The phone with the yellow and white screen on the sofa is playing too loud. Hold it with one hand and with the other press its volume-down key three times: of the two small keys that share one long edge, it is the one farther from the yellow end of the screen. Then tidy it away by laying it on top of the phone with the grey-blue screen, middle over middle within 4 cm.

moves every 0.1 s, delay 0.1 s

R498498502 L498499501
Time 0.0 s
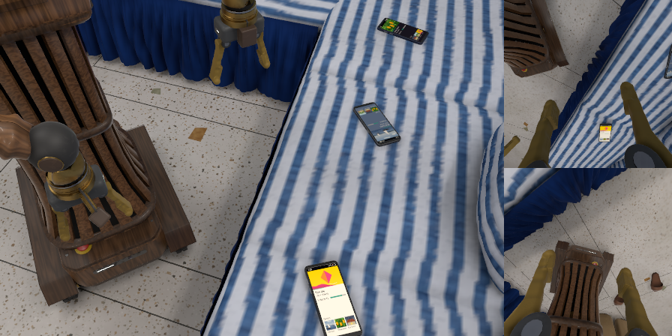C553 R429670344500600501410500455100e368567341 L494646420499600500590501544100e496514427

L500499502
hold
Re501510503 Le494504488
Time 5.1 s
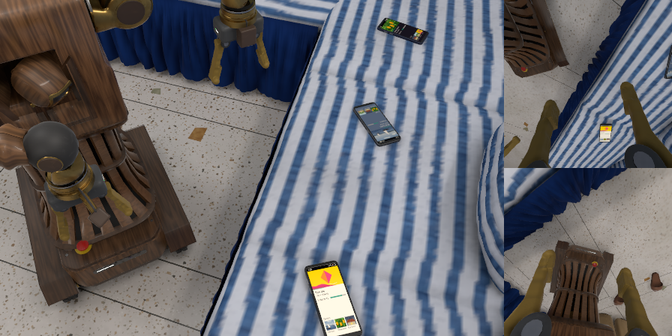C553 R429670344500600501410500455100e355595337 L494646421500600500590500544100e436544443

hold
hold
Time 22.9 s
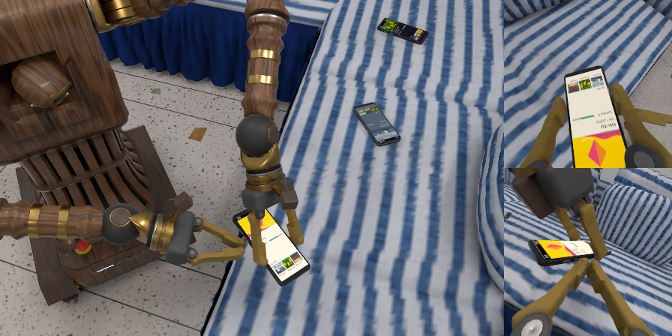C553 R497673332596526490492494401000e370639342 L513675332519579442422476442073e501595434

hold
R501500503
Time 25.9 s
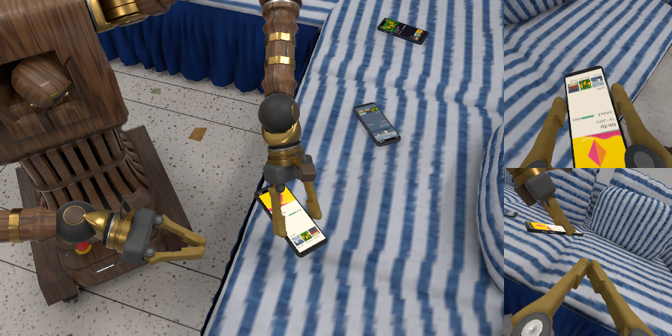C553 R478668330596526490491494401000e351636331 L525677349519578440419479446073e507599451

L536506556500504496500
R498499502 L536506556501504496500
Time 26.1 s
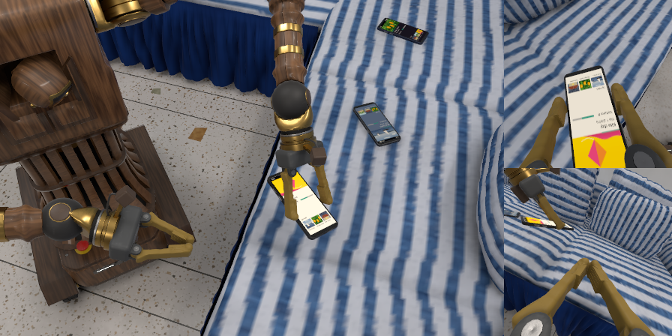C553 R474667331596526490491494401000e347635329 L531678358520577439417481448073e508603462

L535505557501504496500
L534504557500504496500
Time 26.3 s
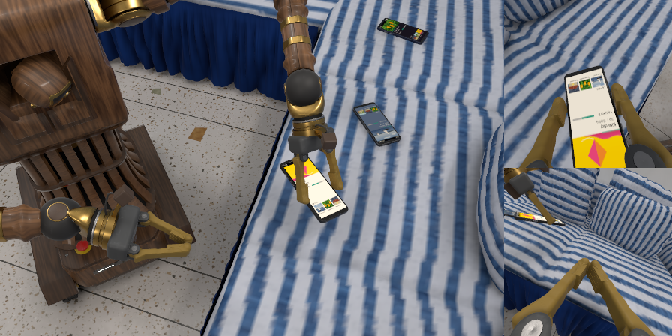C553 R474667331596526490491494401000e347635329 L538680368520577439415483451073e508609472

L534505557500504497500
L534505556500504497500
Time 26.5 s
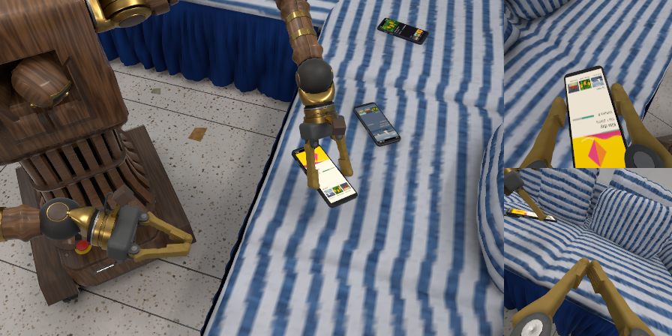C553 R474667331596526490492494401000e347635329 L544681378520576438413485453073e507617483

L534505556500504496500
L533505556500504496500
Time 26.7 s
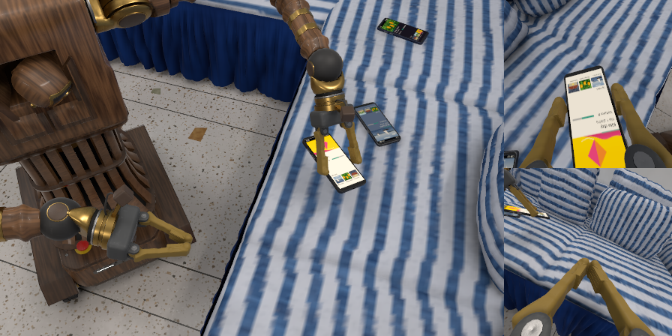C553 R474667331596526490492494401000e347635329 L551682387519576437411486456073e505628490

L533506555501504496500
L533506555501504496500
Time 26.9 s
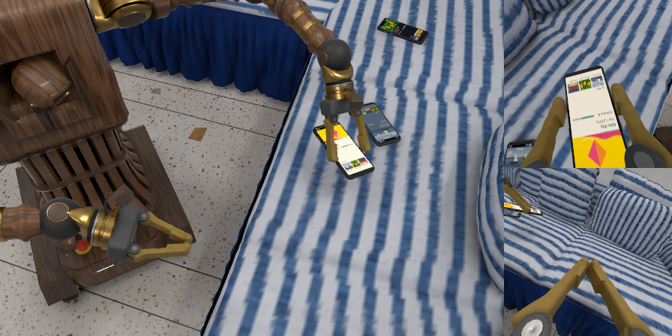C553 R474667331596526490492494401000e347635329 L558683397520575437410489458073e501637495

L534505554501504496500
L534505554500504496500
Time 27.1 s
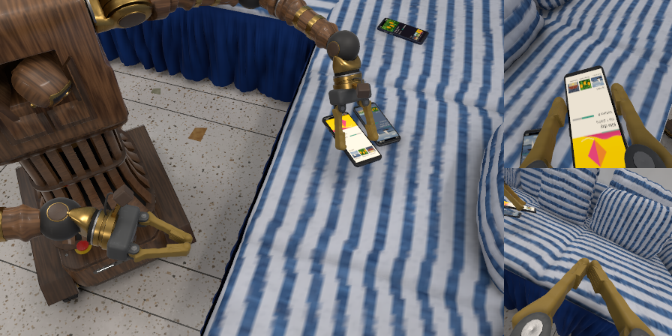C553 R474667331596526490492494401000e347635329 L564685407520575436409491461073e499641498

L534504554500504496500
L534505555500504496500e509489490
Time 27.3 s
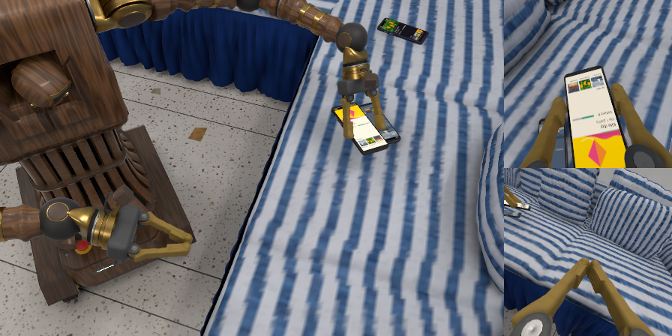C553 R474667331596526490492494401000e347635329 L570687417520574436407493463073e498644499

L532505553500504497500e513479486
L528503546501504497500e516475481
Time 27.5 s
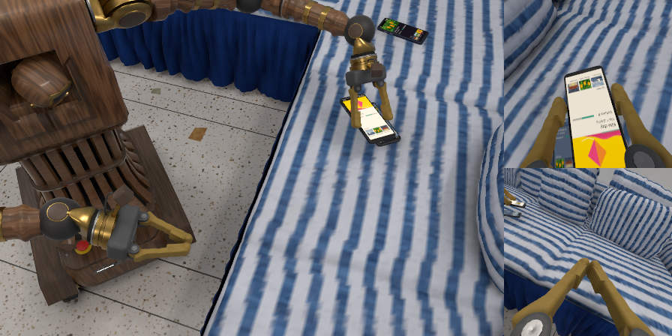C553 R474667331596526490492494401000e347635329 L577688426520573435406495466073e498644499

L522500537501503497500e514477480
L512497523e511485484
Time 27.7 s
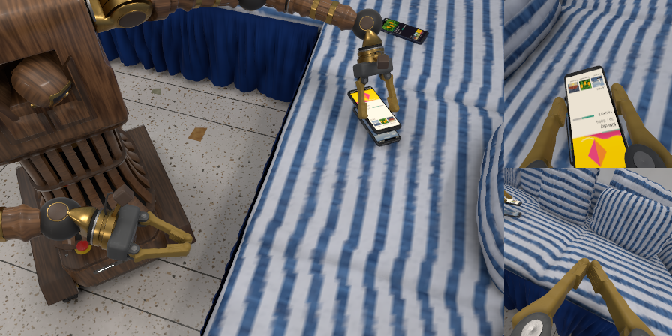C553 R474667331596526490492494401000e347635329 L583690435519573434405496469073e500640496

L503496512e506491491
R499499501 Le502495496
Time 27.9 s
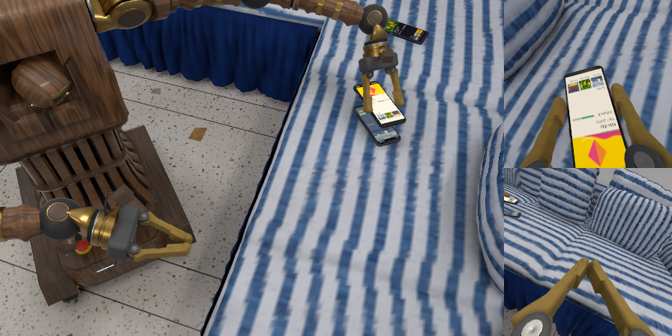C553 R474667331596526490492494401000e347635329 L587690440519573434405498470073e502638493

hold
hold
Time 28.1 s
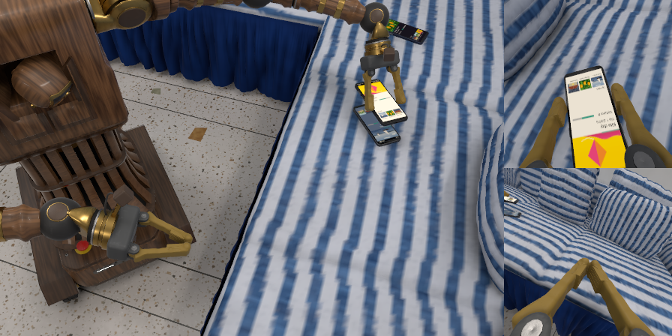C553 R474667331596526490492494401000e347635329 L587690441519573434405498470073e503637493

hold
Le503492497
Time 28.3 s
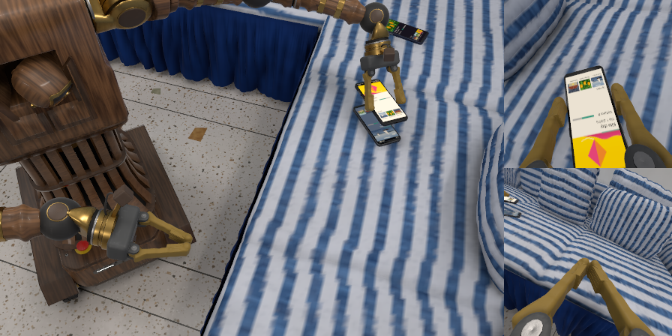C553 R474667331596526490492494401000e347635329 L587690441519573435405498470073e503637493

Le504486496
Le506482495
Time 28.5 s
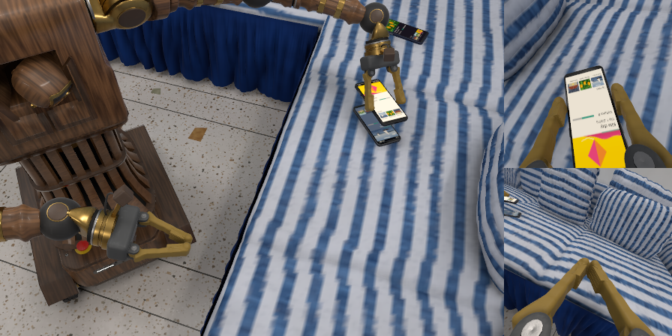C553 R474667331596526490492494401000e347635329 L587690440519573434405498470073e503636493

L494497502500501500500e506480492
L494497502e505482492
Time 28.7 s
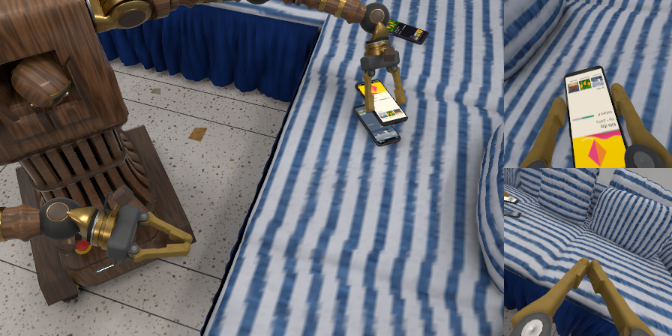C553 R474667331596526490492494401000e347635329 L587690440519573434405498470073e503634492

L495495502e504486494
L494496502500499500500e503492498
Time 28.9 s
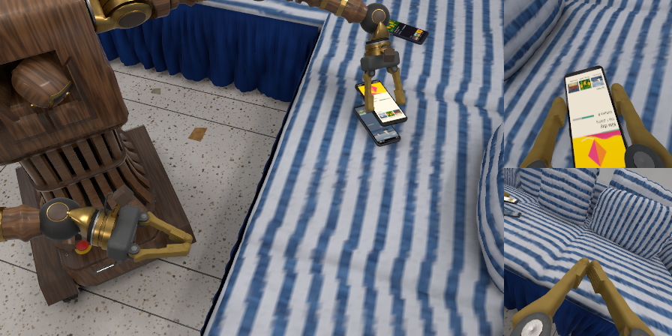C553 R474667331596526490492494401000e347635329 L587690440518573434404498471073e504631491

Le501495499
hold
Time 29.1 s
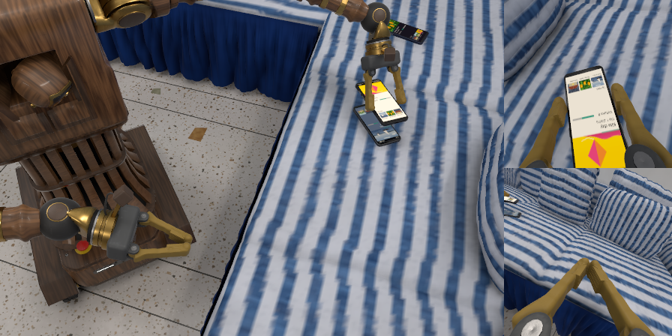C553 R474667331596526490492494401000e347635329 L587690441519573434404498470073e504630491

L495496501500500499500
Le503494497
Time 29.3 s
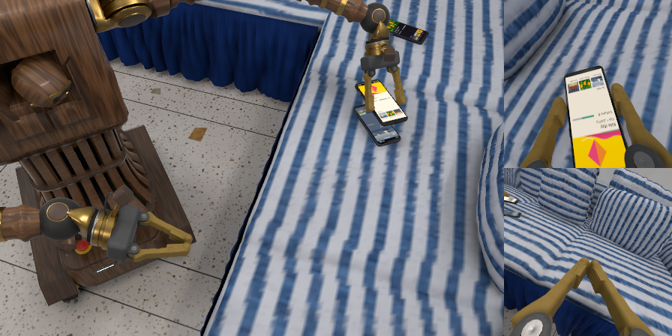C553 R474667331596526490492494401000e347635329 L587690440519573434405498470073e504630491

hold
L495497501500499499500e503494497
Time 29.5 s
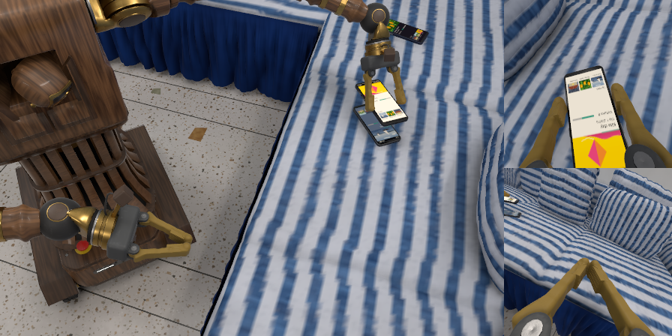C553 R474667331596526490492494401000e347635329 L587690440519573434405498470073e504630491

Le502494496
hold
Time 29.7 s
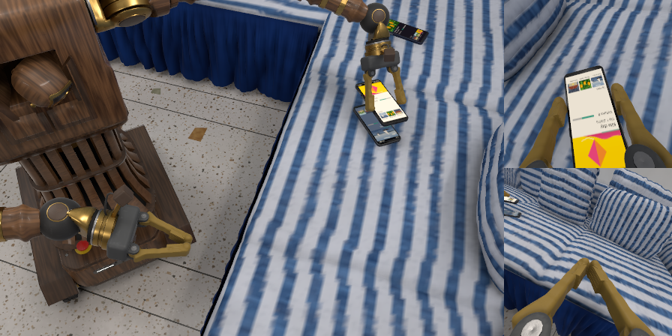C553 R474667331596526490492494401000e347635329 L588690440520573434405499470073e504629491

L495497502
hold
